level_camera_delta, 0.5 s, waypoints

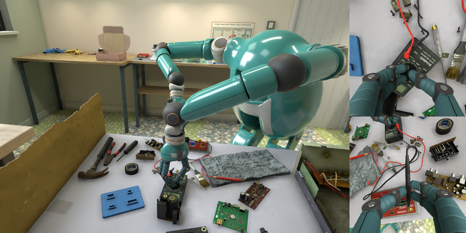R 19 441 824, 3 82 -57, -94 22 27, 4, tips 0 -10 145, 12 11 146, -12 11 147. L 9 480 553, 1 100 -2, 92 0 39, 2, tips 0 10 145, 12 -10 145, -12 -9 146. Base. Camera 525, 1 41 91, 100 -2 0

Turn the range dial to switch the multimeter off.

R500500500500500500496t500515492i500488495m500488495 L500503499500414502498t500494497i500501499m500505498 B500500500
